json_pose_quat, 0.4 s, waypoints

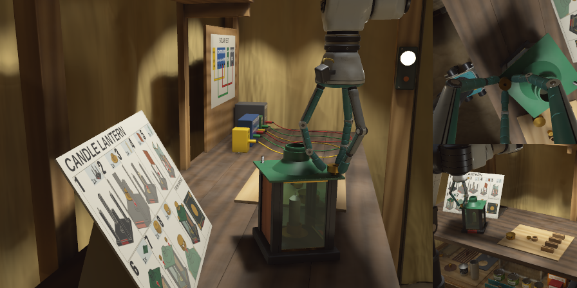R 468 114 186, 0 0 -100, 60 -80 0, 27, tips 0 -19 199, 19 11 199, -17 10 199. Camera 513 933 402, 21 -95 -22, -98 -21 0
{"arm": {"position": [0.468, 0.114, 0.186], "rotation": [0.002, 0.949, 0.316, 0.001], "gripper": 0.027, "thumb": [0.000, -0.019, 0.199], "index": [0.019, 0.011, 0.199], "middle": [-0.017, 0.010, 0.199]}}

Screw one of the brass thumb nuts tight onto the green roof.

{"arm": {"position": [0.469, 0.113, 0.187], "rotation": [0.000, 0.689, 0.725, 0.002], "gripper": 0.029, "thumb": [0.000, -0.022, 0.199], "index": [0.018, 0.010, 0.199], "middle": [-0.018, 0.011, 0.199]}}
